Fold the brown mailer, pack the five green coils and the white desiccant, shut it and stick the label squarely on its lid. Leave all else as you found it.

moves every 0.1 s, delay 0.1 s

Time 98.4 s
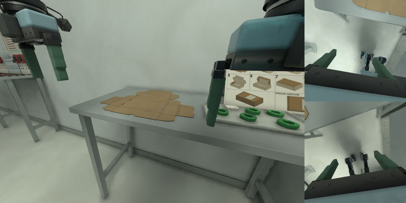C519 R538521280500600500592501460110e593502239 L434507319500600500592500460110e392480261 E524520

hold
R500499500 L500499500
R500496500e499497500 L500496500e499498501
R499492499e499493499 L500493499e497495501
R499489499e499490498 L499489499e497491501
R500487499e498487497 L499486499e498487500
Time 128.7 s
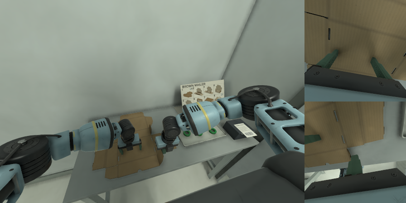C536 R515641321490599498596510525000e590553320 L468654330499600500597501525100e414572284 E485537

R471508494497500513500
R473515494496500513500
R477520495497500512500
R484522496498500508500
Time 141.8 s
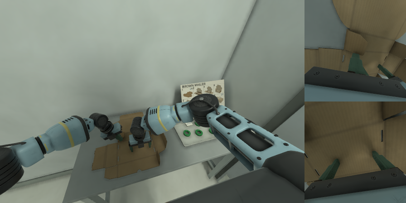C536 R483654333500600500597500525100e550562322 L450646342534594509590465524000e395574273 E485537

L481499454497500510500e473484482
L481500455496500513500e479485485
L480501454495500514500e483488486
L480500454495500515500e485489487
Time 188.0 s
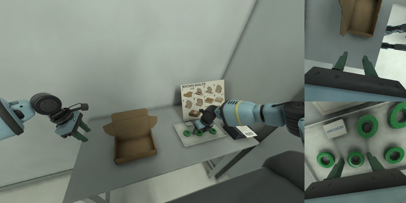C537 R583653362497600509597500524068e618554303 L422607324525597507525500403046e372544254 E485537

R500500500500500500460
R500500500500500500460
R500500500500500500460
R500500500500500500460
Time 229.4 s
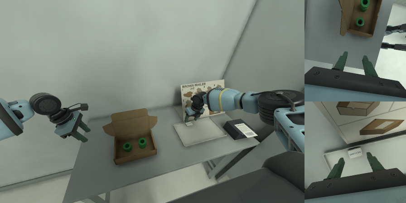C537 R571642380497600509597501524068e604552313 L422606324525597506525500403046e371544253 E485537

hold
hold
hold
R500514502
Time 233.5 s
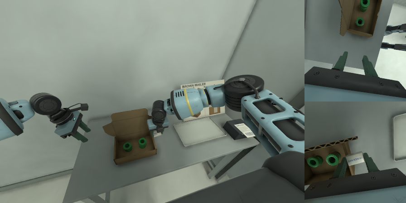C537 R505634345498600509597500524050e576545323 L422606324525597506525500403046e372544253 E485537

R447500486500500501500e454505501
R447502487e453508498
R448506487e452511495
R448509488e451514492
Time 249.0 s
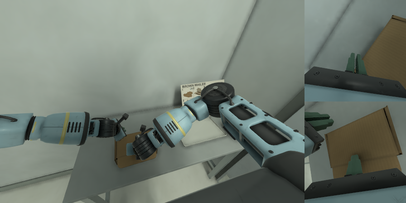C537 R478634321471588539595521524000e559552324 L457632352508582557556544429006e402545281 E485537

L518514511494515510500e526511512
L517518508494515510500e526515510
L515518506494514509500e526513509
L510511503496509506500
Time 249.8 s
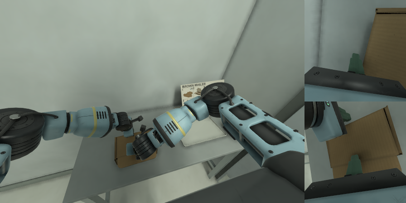C537 R478634321471588539595521524000e559552324 L467641358506590543523540411000e418551288 E485537

hold
L501513506503500501500
L502524511506500501500
L502520507507500501500e504522499
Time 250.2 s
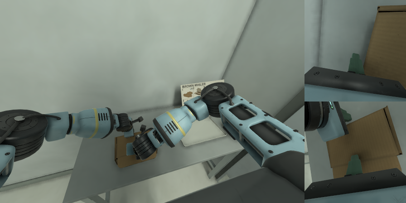C536 R478635321471588539595521524000e559552324 L467645360505589545522543413000e419553288 E485537

R501499498 L501505502507500502500e496512497
R503495487 L500499499505500501500
R506491474499500500500 L501499498503500501500
R508492467496499499500e499496500 L501500498502500501500
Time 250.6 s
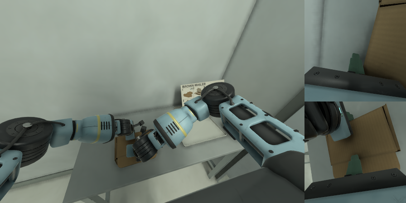C537 R479633318471588538595521524000e559552324 L468648361504585552522550416000e419559288 E485537

R508497468493499498500e499496500 L501501499503500500500
R505507478490498498500e501502500 L500501501504500501500
R502517488489498498500e503508500 L500501501506500501500
R502524495490498497500e502511500 L500501502507500502500
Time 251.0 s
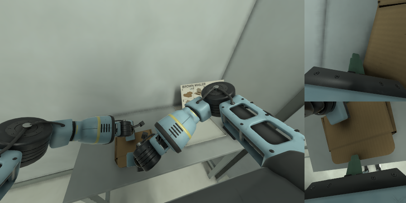C536 R482634306472592528595521524000e559551324 L468647361502583556521555419000e419559288 E485537

R501525498491498498500e501512499 L500501503507500501500
R500528500494498498500 L500502502505500501500
R500531500496499499500
R501533499 L500504500501500500500
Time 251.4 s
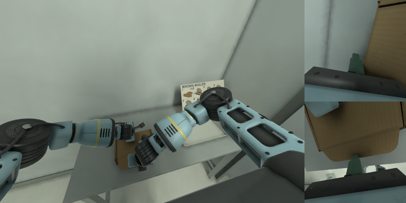C536 R482644306474595517595521524000e559556324 L467646362501579562519560423000e418560288 E485537

R501528501 L501504500499500499500
R500518504 L501504499498500498500
R498504509 L501504498496500498500
R498497511e498492501 L500504497494500498500
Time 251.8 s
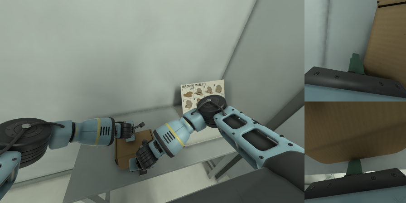C537 R482653306475596515595521523000e559564322 L468647361502581558520557420000e418559288 E485537

R497492512e499489502 L501504496492500498500
R497486512 L501503495491500497500
R498482511 L502503494490500497500
R498479511501500500500 L502503493489500497500
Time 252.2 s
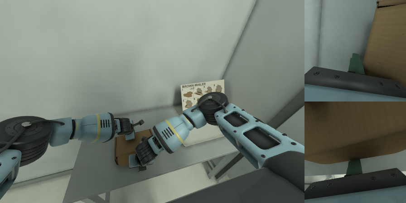C537 R481650309475596515595521523000e559561322 L468647360505588548522546414000e419558288 E485537

R498478510 L502503493489500497500
R497477511499500500500 L502503494489500497500
R497479511497499499500 L502504494489500497500
R497482514496499499500e502483501 L502505495490500497500
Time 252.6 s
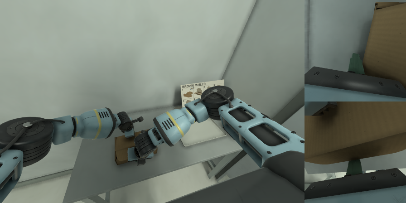C537 R480641312475596514595521524000e560555323 L468647358509594532524529407000e420559288 E485537

R496486516496499499500e501486501 L502505495492500497500
R496492519496499499500e500493500 L502505496495500498500
R496496519496499499500e500498500 L501506497498499499500
R497497514498500500500 L501505498
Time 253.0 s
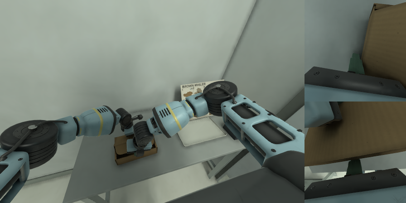C537 R479638318477597506595521524000e560551324 L468648357512597520524517404000e422562288 E485537

hold
hold
hold
R500497503505501501500 L500504501508500502500e496492501
R500497503508502502500 L500502503515500503500
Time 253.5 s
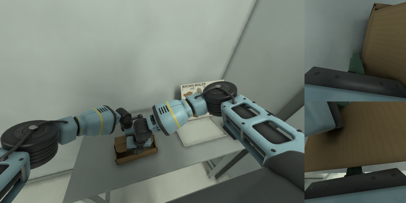C537 R479638319477597505595521524000e560551324 L468648356512597519524516404000e422562288 E485537

R500497502510502503500 L500503504516500503500
R499496502511502503500 L500506503514500502500
R500496499510502503500e497497500 L500506504514500502500e495500498
R501496495508502502500 L499504505514500503500e494505497
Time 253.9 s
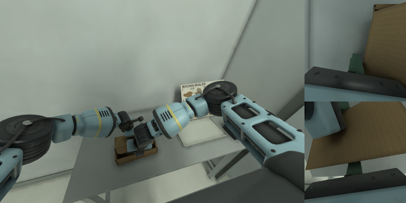C536 R479638319474595518595521524000e560551324 L468647358507593536523533408000e420557289 E485537

R502494488 L499503505515500503500
R504493481502501501500 L499503506516500503500
R505489478 L500503506515500503500
R506486477 L500502506515500503500
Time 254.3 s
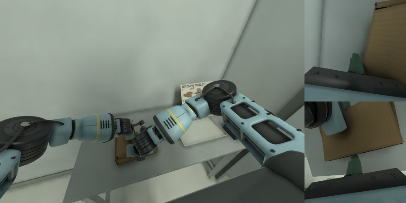C536 R480636315473593525595521524000e560550324 L468647360503585553521552417000e418558288 E485537

R504483482e499488500 L500501505514500503500
R503484487 L500500504513500502500
R502490494 L500501503508500501500
hold
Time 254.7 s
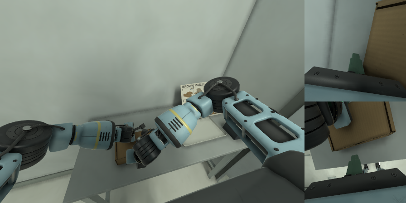C536 R482629307472593526595522524000e560547324 L467645362500574568518567428000e417562287 E485537

R500500501
L500505502503500500500
hold
hold
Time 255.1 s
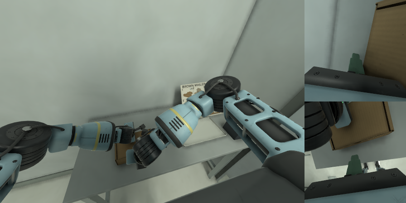C536 R482628306473593526595521523000e560546324 L467645362499573569518568428000e417562287 E485537

R517500509505497494500 L500507501495500498500
R533500518510494489500 L499508501489499496500
R537501526512493488500e510483499 L499499502491493494500
R533503531512493487510e507484499 L498488502495487493500e501491502
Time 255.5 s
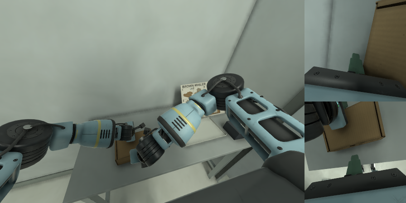C537 R489628309479593531595512529000e563543324 L467647362501579561520560422000e418560288 E485537

R531504534513493487507e506487499 L496483499497484493500
R531505534513493487510e507492499 L494483496497483494510
R531505534512493487500e513503500 L492486493496483494508
R531503534512493487505e521512500 L491487491496483493510
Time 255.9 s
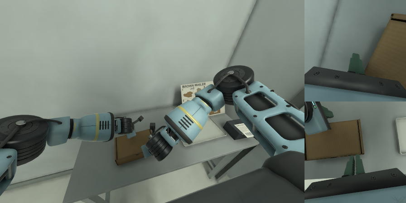C537 R503630323491588547591488539010e566538323 L466641361496583556542552426000e417556288 E485537

R533504532512493487500e528521499 L490491489495483493500
R534502530513493487505e533523497 L490491489496483494505
R536501528513493488500e536525494 L490493488496483494500
R538499526513493488505e538524491 L490493488495483494504
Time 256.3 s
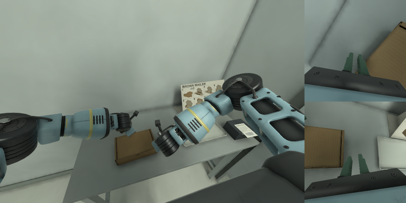C537 R517631337502579562582464544020e578545323 L462636357491587549565542437015e413554286 E485537

R540498523512494487500e540523488 L490493488495483494500
R540496522512494487506e541522484 L490492488496483494505
R542496520513493487500e541519481 L489492487496483493500
R542495518513492488505e540514479 L490492487496484493504
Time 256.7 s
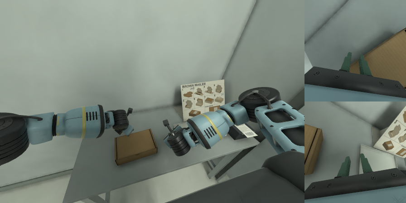C537 R534630348508565575569442543031e595555317 L457632351488591541583532453024e409552285 E485537

R542495515512493488500e539512476 L490492488495484494500
R543494515513493487504e538510473 L490491488495483494500
R544493515513493487500e538508470 L490491489496483494500
R543495513512493488500e536508468 L490493488496483494500
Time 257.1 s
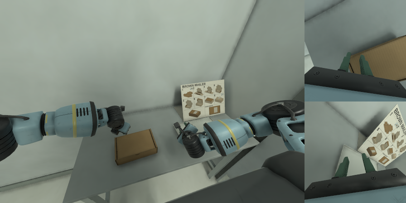C537 R552627356510548587551422537040e612560307 L453628346488594532594521474028e404550283 E485537

R543494513512493488500e533504469 L490492488496483494500
R544493514513492487500e528499471 L489490489496483493503
R543495514513492487500e525500471 L488493488495484493500
R543494515512493488500 L488492489496483494500
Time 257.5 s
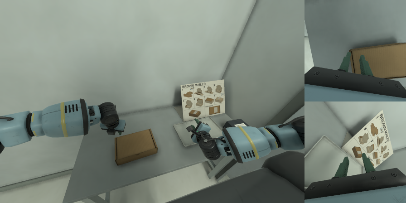C537 R571624362508530595532409526040e626561294 L449625341490597524599510498031e398549280 E485537

R543496515512493488500 L488496488495483494500
R542497516512493487500 L488498488496485494500
R539501520512493487500 L492499493498491496500
R534504522511493489500
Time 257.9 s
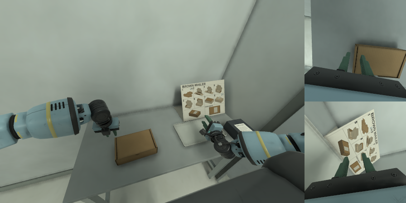C537 R589622369501511599512401510040e633561285 L443622336495599516598501522031e392549275 E485537

R520504514507495493500 L501501501499499500500
R507501504 L500500501
R500499500
hold
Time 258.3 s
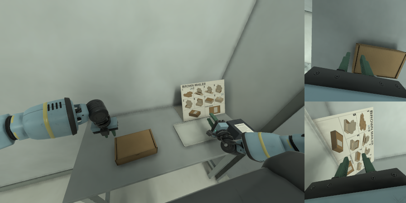C537 R599623374495500600500400500040e633562284 L443622335496599515597501525031e391549275 E485537

hold
hold
B496500497
B484500489
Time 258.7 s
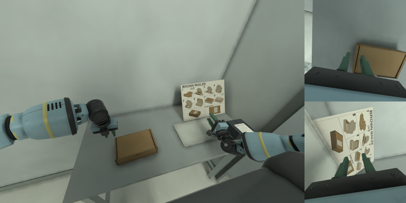C537 R599623375495500600500400500040e633562285 L443622335496599515597501525031e392549275 E485537

B468500478
B454500469
B448500464
B449501465
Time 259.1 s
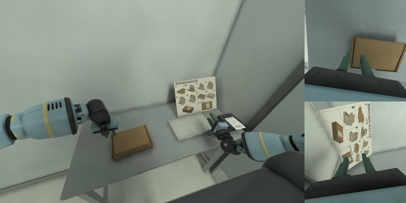C537 R599623374495500600500400500040e633562284 L443622335496599514597501525031e392549274 E485537

B458501470
B472500480
L499502503 B488500491
hold
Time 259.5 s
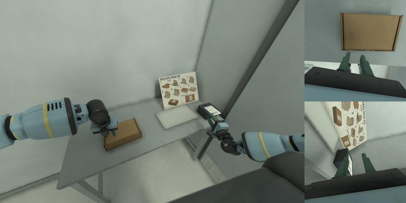C536 R599623375495500600501400500040e633562286 L443622336495599515597501525031e391550276 E485537

hold
hold
hold
hold
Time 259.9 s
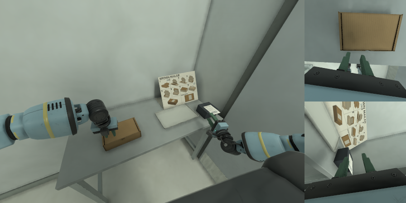C537 R599623374495500600500400500040e633562284 L443622335496599514597501525031e392549274 E485537

hold
hold
hold
hold
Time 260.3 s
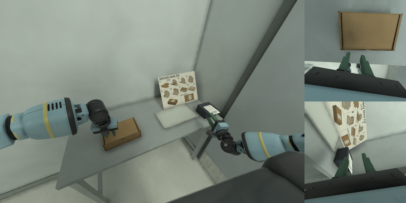C537 R599623375495500600501400500040e633562284 L443622335496599515597501525031e392549275 E485537

R519507505500501500500
R538515510500502500500
R547519510500503500500
R546518509500503500500
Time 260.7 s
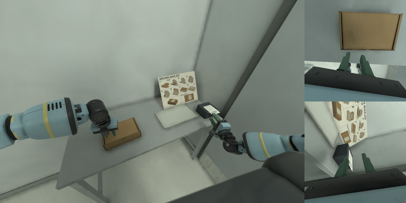C536 R607626377497500600500400500040e633563285 L443622335496599515597501525031e392549275 E485537

R542517511500503499500
R536516513499503499500
R522511509499502500500
R508504503
